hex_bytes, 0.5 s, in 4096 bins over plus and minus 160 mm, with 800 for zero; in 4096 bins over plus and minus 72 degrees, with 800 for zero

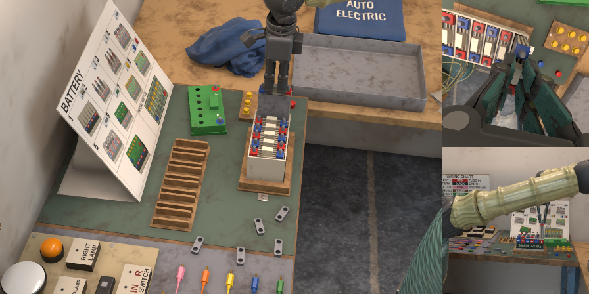R 141 933 1157, 1 100 1, 15 -1 99, 12. Camera 1133, 1 70 71, 100 -2 0

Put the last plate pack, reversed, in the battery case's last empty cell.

809803B1680380B802EA4
